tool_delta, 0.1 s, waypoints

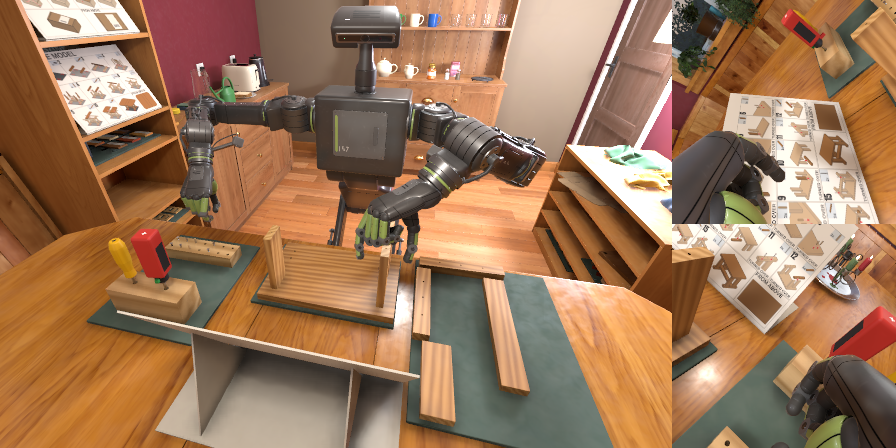R -327 462 728, 8 100 -2, 0 -2 -100, 12, tips 17 30 107, 17 71 108, 7 43 75, -10 40 66, -22 39 60. L 82 353 435, -11 96 -28, 99 12 3, 46, tips 15 -5 125, 15 -88 125, 6 -43 74, -10 -41 66, -21 -39 59. Base. Camera 1397, 0 56 83, 100 0 0

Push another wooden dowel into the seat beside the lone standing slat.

R483492512500496509499t500496499i501496499m500500499r500500499l501500499 L458530510500491507499i500500500m500500500r500500500l500500499 B501500500
